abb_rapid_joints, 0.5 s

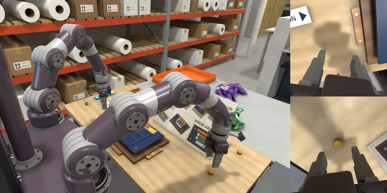R joints 15 55 9 68 0 49 -161, 557 -319 84, -1 0 -100, 56 83 0, 50. L joints 25 25 28 96 2 30 -51, 412 345 102, 1 -1 -100, -42 -91 1, 50. Torso joints 729. Base. Camera -77 -593 714, 58 67 -47, 76 -65 2
T_ROB_R: MoveAbsJ [14.7,54.8,9.1,67.9,0.2,48.5,-161.1], vmax, fine, tool0;
T_ROB_R: g_MoveTo 50.1;
T_ROB_L: MoveAbsJ [24.5,25.2,28.2,96.2,1.7,30.2,-50.7], vmax, fine, tool0;
T_ROB_L: g_MoveTo 50.5;
Set_torso [729.1];
Set_base [0.0,0.0,0.0];

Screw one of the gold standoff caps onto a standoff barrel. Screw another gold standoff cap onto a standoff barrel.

T_ROB_R: MoveAbsJ [14.6,54.5,9.2,68.1,0.1,48.1,-160.8], vmax, fine, tool0;
T_ROB_L: MoveAbsJ [36.2,32.4,24.5,86.8,0.9,35.7,-39.7], vmax, fine, tool0;
